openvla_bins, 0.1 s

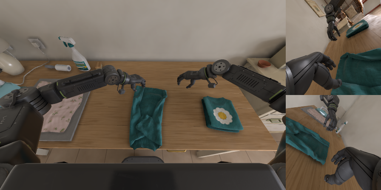R 244 -60 619, -12 53 84, -89 -43 15, 40, tips 13 13 104, 18 66 105, 3 66 105, -10 66 102, -23 68 92. L -20 -40 609, 19 49 85, -87 49 -9, 36, tips 13 -15 104, 18 -63 106, 3 -64 105, -11 -64 102, -23 -65 92. Base. Head 0 54. Camera 1403, 0 -58 -81

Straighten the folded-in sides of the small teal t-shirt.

122 128 132 127 128 122 125 128 128 128 128 128 128 128 128 128 128 128 128 128 128 128 128 131 127 130 132 130 114 128 128 128 128 128 128 128 128 128 128 128 128 128 128 128 128 128 128 128 128
